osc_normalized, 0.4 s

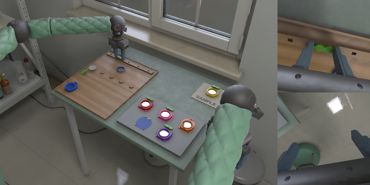R 774 -525 269, 0 0 -100, 0 -100 0, 110. L 950 381 32, 0 0 -100, 32 -95 0, 41. Camera 274 -820 995, 41 62 -67, 82 -57 -2

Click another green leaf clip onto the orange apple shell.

[-0.001, 0.000, 0.002, 0.000, 0.000, 0.000, -1.00, 0.002, -0.152, 0.246, 0.000, 0.000, 0.000, 0.41]
